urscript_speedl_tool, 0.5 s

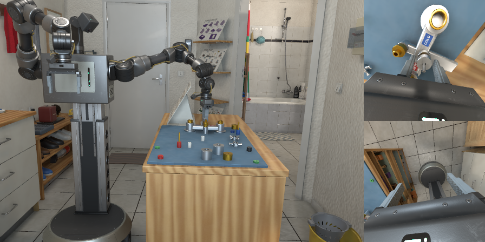R -506 148 1255, 0 100 0, -100 0 -3, 110. L 148 344 1687, 0 100 0, -17 0 98, 45. Base. Camera 1292, 1 21 98, 100 -3 0

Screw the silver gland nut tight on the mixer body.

speedl(in_tool([0.000, 0.000, 0.000, 0.00, 0.00, 0.00]), a=5) # right
rq_move(0) # right
speedl(in_tool([-0.001, -0.001, 0.001, 0.00, 0.00, 0.83]), a=5) # left
rq_move(255) # left
set_base([0.000, 0.000, 0.000])
